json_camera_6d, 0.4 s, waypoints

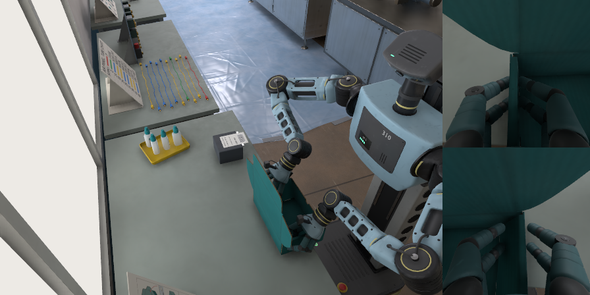R 166 173 1241, -54 77 34, -32 -56 77, 34, tips 19 -25 131, 19 25 131, -19 25 131, -19 -27 131. L 242 336 1097, -59 74 34, -30 -59 75, 3, tips 19 8 127, 19 -11 128, -19 -9 128, -19 10 128. Base. Camera 1820, -6 -73 -68
{"right": {"position": [0.166, 0.173, 1.241], "rotation": [-0.783, -0.303, -0.543, -0.315, -0.560, 0.766], "gripper": 0.034, "thumb": [0.019, -0.025, 0.131], "index": [0.019, 0.025, 0.131], "middle": [-0.019, 0.025, 0.131], "ring": [-0.019, -0.027, 0.131]}, "left": {"position": [0.242, 0.336, 1.097], "rotation": [-0.751, -0.338, -0.567, -0.303, -0.586, 0.752], "gripper": 0.003, "thumb": [0.019, 0.008, 0.127], "index": [0.019, -0.011, 0.128], "middle": [-0.019, -0.009, 0.128], "ring": [-0.019, 0.010, 0.128]}, "base": [0.000, 0.000, 0.000]}

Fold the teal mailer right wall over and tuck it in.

{"right": {"position": [0.169, 0.187, 1.256], "rotation": [-0.723, -0.218, -0.655, -0.325, -0.729, 0.602], "gripper": 0.018, "thumb": [0.019, -0.018, 0.130], "index": [0.019, 0.015, 0.129], "middle": [-0.019, 0.014, 0.129], "ring": [-0.019, -0.016, 0.129]}, "left": {"position": [0.242, 0.338, 1.097], "rotation": [-0.745, -0.350, -0.568, -0.301, -0.583, 0.755], "gripper": 0.000, "thumb": [0.019, -0.012, 0.115], "index": [0.019, 0.025, 0.100], "middle": [-0.019, 0.025, 0.101], "ring": [-0.019, -0.025, 0.100]}, "base": [0.000, 0.000, 0.000]}
